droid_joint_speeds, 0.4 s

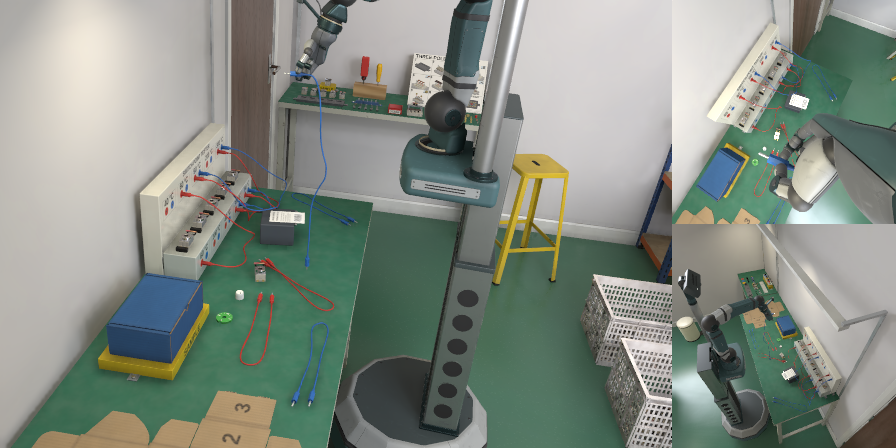R joints -28 -11 112 59 126, 435 222 1412, 30 72 -63, 10 -68 -73, 1, tips 17 33 107, 19 54 110, 7 45 62. Torso joints 830. Base. Camera 48 1718 1824, 15 -87 -47, -97 -21 8

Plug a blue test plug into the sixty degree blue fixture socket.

[0.00, 0.00, 0.00, 0.00, 0.00, 1.00, 0.000, 0.000, 0.000, 0.000, 0.000, 0.000, 0.000, 0.000, 0.000, 0.000, 0.000, 0.000, 0.000]
